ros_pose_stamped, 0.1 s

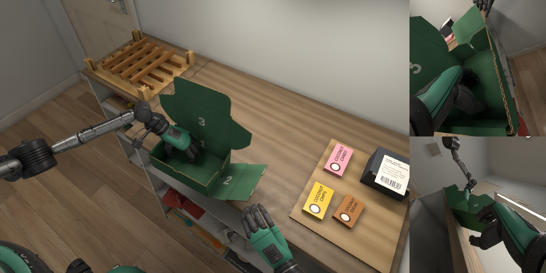R 492 -270 916, 66 57 -49, -7 70 71, 42, tips 15 18 124, 21 75 126, 4 75 125, -13 75 121, -28 78 109. L 563 44 877, 1 1 -100, -34 94 0, 53, tips 15 -13 125, 21 -82 125, 3 -80 125, -12 -81 121, -28 -83 109. Base. Camera 220 -337 1610, 49 39 -78, 57 -82 -5
right_pose: {position: {x: 0.4917, y: -0.2700, z: 0.9161}, orientation: {x: 0.107, y: 0.857, z: 0.372, w: 0.340}}
right_gripper: {position: 0.0417}
right_thumb: {thumb_x: 0.0147, thumb_y: 0.0182, thumb_z: 0.1241}
right_index: {index_x: 0.0205, index_y: 0.0751, index_z: 0.1256}
right_middle: {middle_x: 0.0044, middle_y: 0.0747, middle_z: 0.1252}
right_ring: {ring_x: -0.0127, ring_y: 0.0753, ring_z: 0.1212}
right_little: {little_x: -0.0279, little_y: 0.0781, little_z: 0.1091}
left_pose: {position: {x: 0.5627, y: 0.0442, z: 0.8773}, orientation: {x: -0.171, y: 0.985, z: 0.002, w: 0.003}}
left_gripper: {position: 0.0532}
left_thumb: {thumb_x: 0.0147, thumb_y: -0.0129, thumb_z: 0.1245}
left_index: {index_x: 0.0215, index_y: -0.0823, index_z: 0.1253}
left_middle: {middle_x: 0.0035, middle_y: -0.0800, middle_z: 0.1251}
left_ring: {ring_x: -0.0121, ring_y: -0.0809, ring_z: 0.1213}
left_little: {little_x: -0.0278, little_y: -0.0832, little_z: 0.1089}
base: {forward: 0.0000, left: 0.0000, turn_left: 0.000}

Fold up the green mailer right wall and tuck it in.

right_pose: {position: {x: 0.4952, y: -0.2700, z: 0.9150}, orientation: {x: 0.107, y: 0.857, z: 0.372, w: 0.339}}
right_gripper: {position: 0.0419}
right_thumb: {thumb_x: 0.0147, thumb_y: 0.0183, thumb_z: 0.1241}
right_middle: {middle_x: 0.0044, middle_y: 0.0748, middle_z: 0.1252}
right_ring: {ring_x: -0.0128, ring_y: 0.0754, ring_z: 0.1212}
right_little: {little_x: -0.0284, little_y: 0.0778, little_z: 0.1091}
left_pose: {position: {x: 0.5604, y: 0.0470, z: 0.8638}, orientation: {x: -0.169, y: 0.985, z: 0.018, w: -0.005}}
left_gripper: {position: 0.0514}
left_thumb: {thumb_x: 0.0149, thumb_y: -0.0137, thumb_z: 0.1250}
left_index: {index_x: 0.0205, index_y: -0.0783, index_z: 0.1260}
left_middle: {middle_x: 0.0040, middle_y: -0.0811, middle_z: 0.1265}
left_ring: {ring_x: -0.0121, ring_y: -0.0800, ring_z: 0.1213}
left_little: {little_x: -0.0273, little_y: -0.0837, little_z: 0.1090}
